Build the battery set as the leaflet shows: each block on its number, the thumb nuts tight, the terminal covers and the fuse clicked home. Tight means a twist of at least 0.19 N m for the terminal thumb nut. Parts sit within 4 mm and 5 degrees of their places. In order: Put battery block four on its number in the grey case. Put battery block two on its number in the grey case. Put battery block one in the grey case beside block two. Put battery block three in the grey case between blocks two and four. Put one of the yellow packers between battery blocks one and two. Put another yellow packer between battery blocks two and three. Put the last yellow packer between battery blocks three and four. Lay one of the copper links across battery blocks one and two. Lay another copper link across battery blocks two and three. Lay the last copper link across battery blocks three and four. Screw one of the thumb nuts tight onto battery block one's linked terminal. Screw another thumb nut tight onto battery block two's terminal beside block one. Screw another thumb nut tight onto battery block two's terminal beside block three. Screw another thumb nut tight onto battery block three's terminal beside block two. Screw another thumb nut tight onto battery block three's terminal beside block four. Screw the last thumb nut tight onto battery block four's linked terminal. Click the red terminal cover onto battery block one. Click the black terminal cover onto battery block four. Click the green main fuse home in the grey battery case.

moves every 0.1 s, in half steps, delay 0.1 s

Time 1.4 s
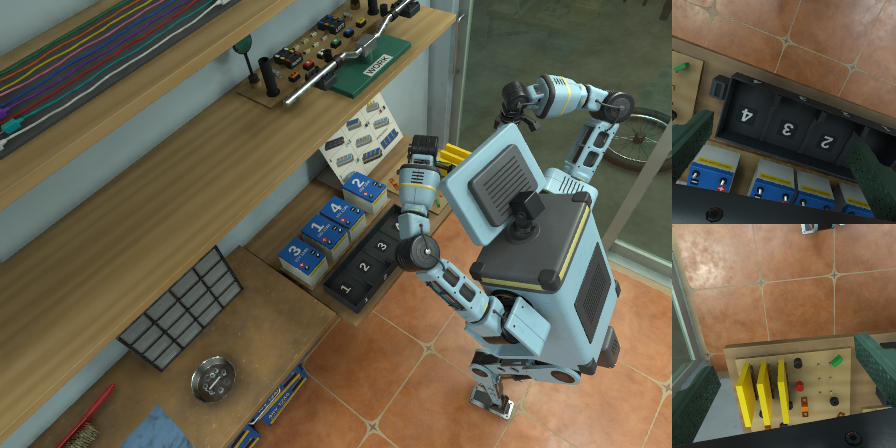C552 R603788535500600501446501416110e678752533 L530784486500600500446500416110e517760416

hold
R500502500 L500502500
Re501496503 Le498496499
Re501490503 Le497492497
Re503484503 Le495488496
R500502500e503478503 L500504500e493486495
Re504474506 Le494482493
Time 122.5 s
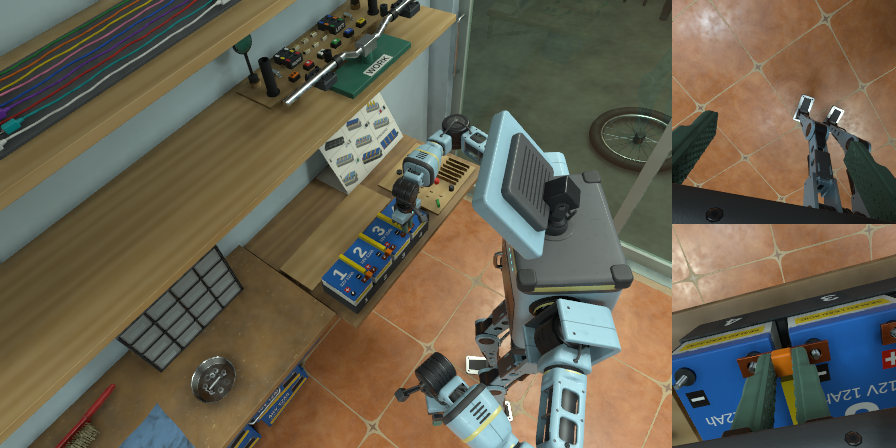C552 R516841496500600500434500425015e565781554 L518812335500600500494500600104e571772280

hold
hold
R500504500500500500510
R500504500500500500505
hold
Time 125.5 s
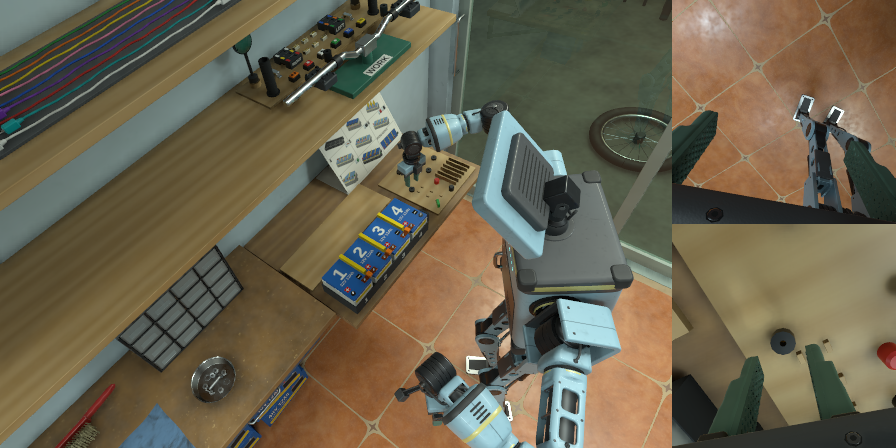C552 R527852563500600500579500562036e602781568 L518812335500600500494500600104e571772280

hold
R500522500500498500500
R501544498e490502498
R501550498498498499500e486502498
R498538499
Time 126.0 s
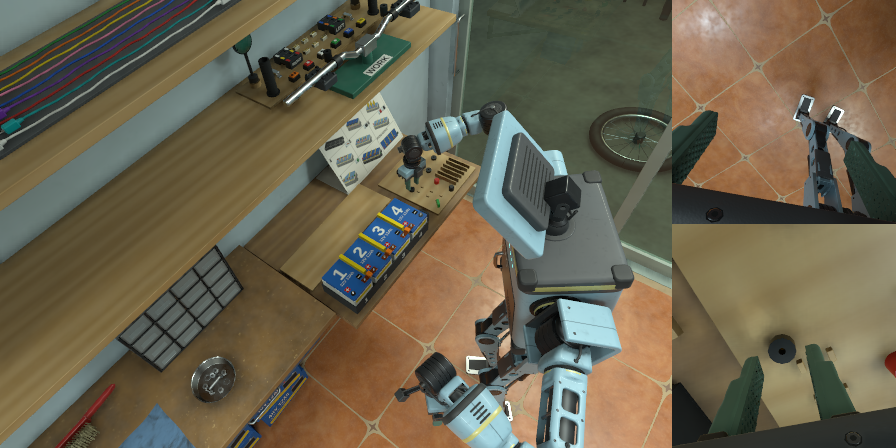C552 R528858563500600500578500563036e601782567 L518812335500600500494500600104e571772280

R500526500
hold
hold
R501500498500498500464
hold
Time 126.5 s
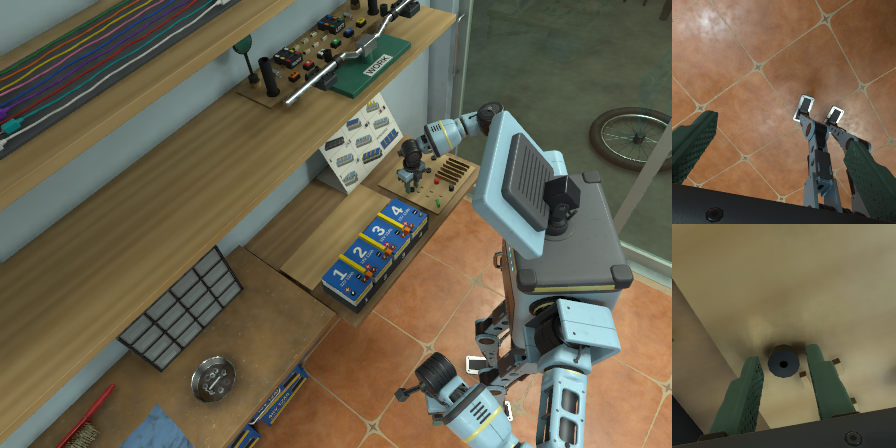C552 R527862563500600500578500563035e600782567 L518812335500600500494500600104e571772280

R500500500
hold
R500496500
R500476500
R500456500
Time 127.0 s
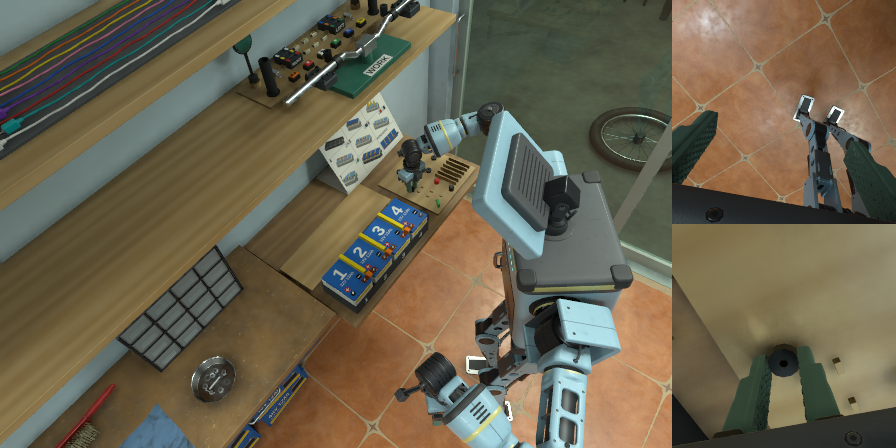C552 R527862563500600500577500564023e600782567 L518812335500600500494500600104e571772280

R500450500
R500454500
R500472500
hold
hold
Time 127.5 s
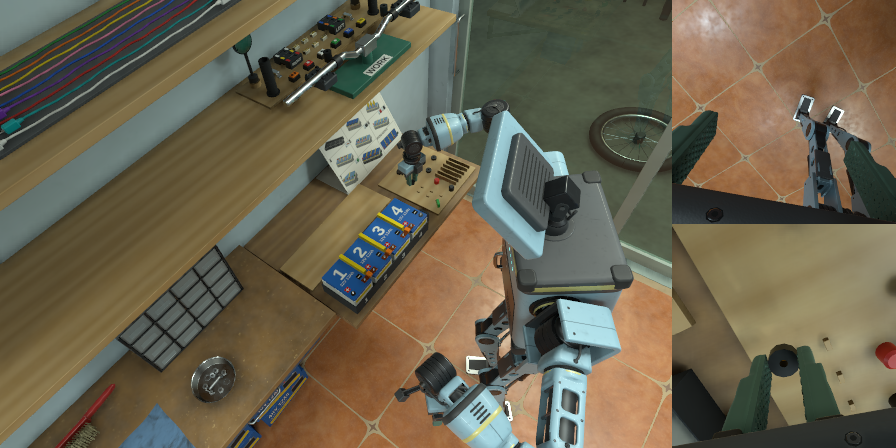C552 R527851563500600500577500564023e602780568 L518812335500600500494500600104e571772280

R492480484500494500500
R484460465500488500500
R474444442502480501500
R467438426500472500500
R463442416500468500500
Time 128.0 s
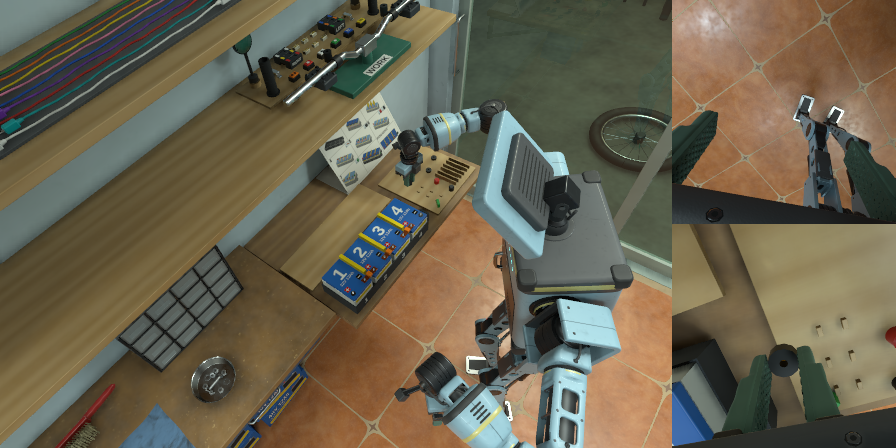C552 R523842554500600500569500572023e600779567 L518812335500600500494500600104e571772280

R461452411500468500500
R459464405500466500500e432488481
R457476405500464500500e425488476
R454486399500462500500e421492470
R456498400499464497500e419498465
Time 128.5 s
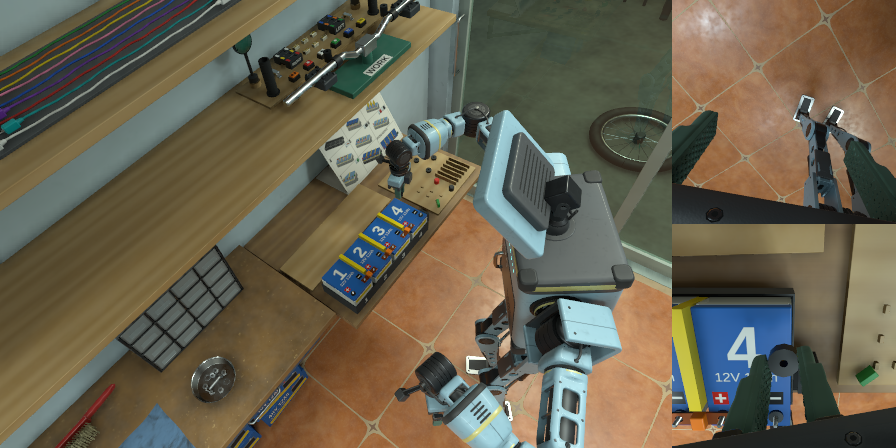C552 R512831529500600500542500591023e583777563 L518812335500600500494500600104e572772280

R454496401500464500500
R456500400500464500500
R456500400499464502500
R454500401499464502500
R454500399499462502500e425496435
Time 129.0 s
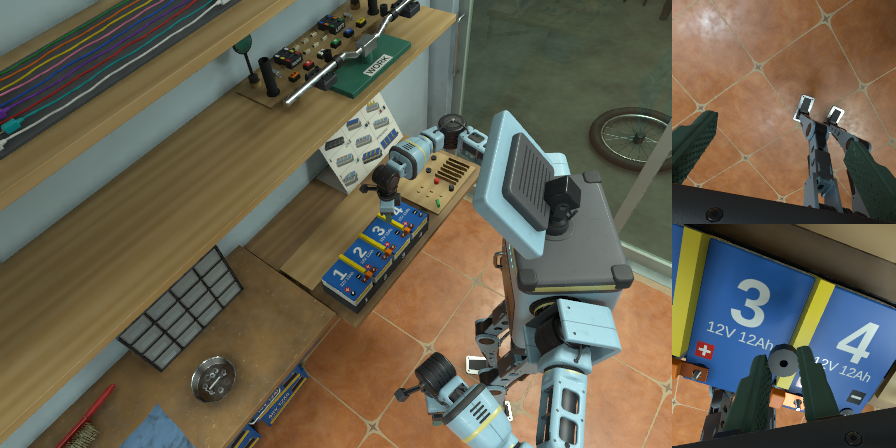C552 R499831501500600500509500600023e561777551 L518812335500600500494500600104e571772280

R454500399500462500500e430494428
R454500399500464500500e434496424
R454498399499464502500e441498418
R456502400499462502500e444500415
R454498401499462502500
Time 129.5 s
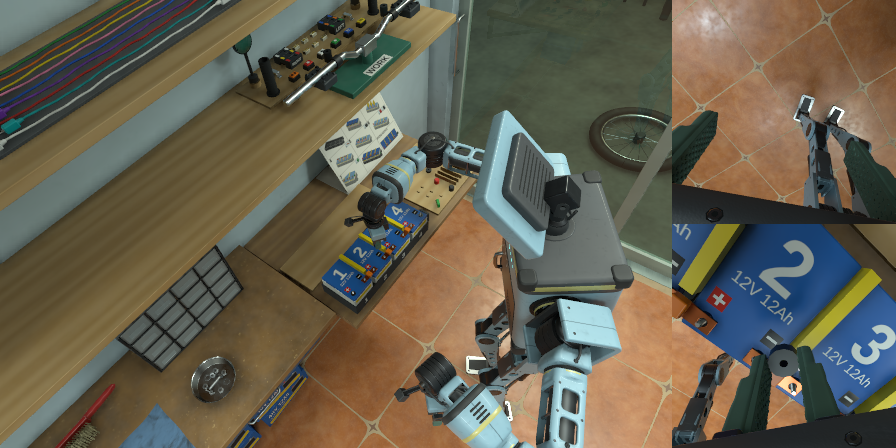C552 R486831473500600500473500596023e541776530 L518812335500600500494500600104e571772280

R454502399500464500500
R456500402499466502500
R466512424499472502500
R477520450499480502500
R488514476
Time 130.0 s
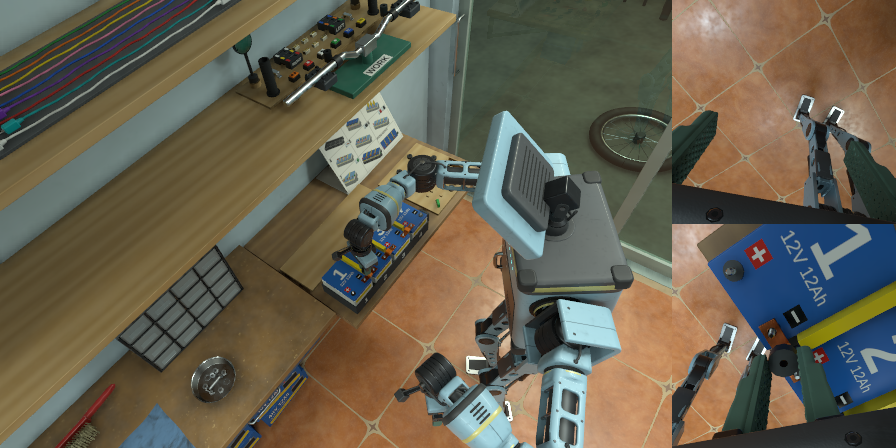C552 R475833449500600500445500584023e530777505 L518812334500600500494500600104e571772280

R496504494
hold
hold
R500512500
R501522498
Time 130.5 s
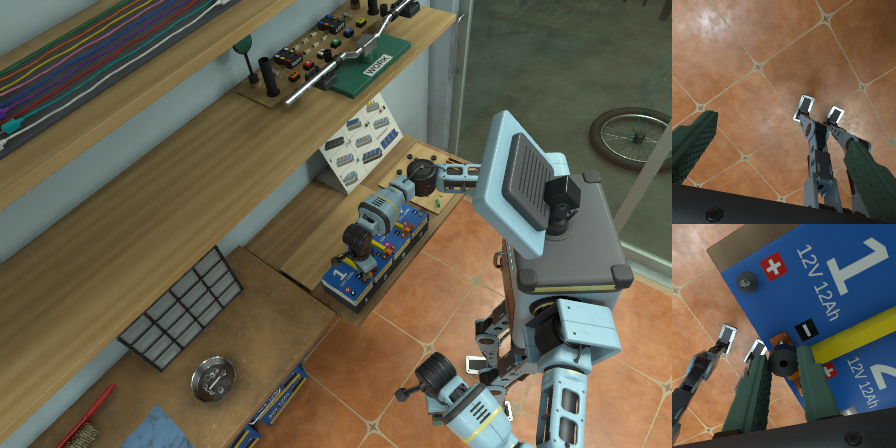C552 R474834447500600500443500582023e529778501 L518812335500600500494500600104e571772280

R501524498
R500520500
R500514500
Re500494500
hold
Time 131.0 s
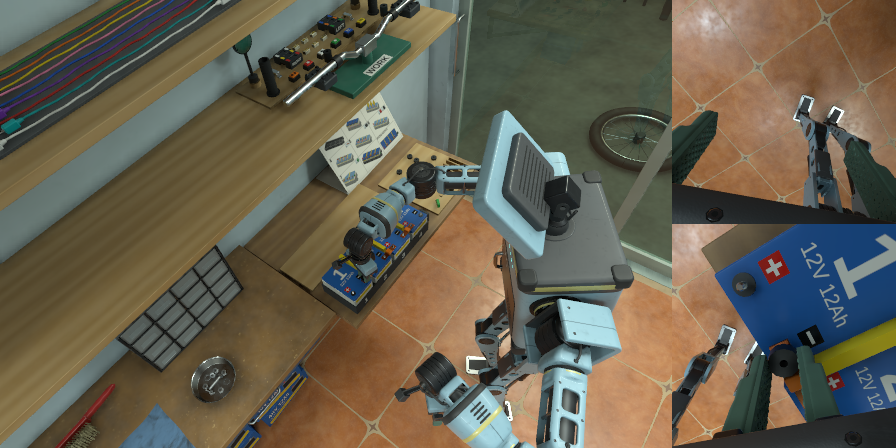C552 R475839447500600500443500582023e529781501 L518812335499600500494500600104e571772280

hold
R500504500500548500500
R500504500500598500500
R500504500500618500500
R499504502500618500500e501498498
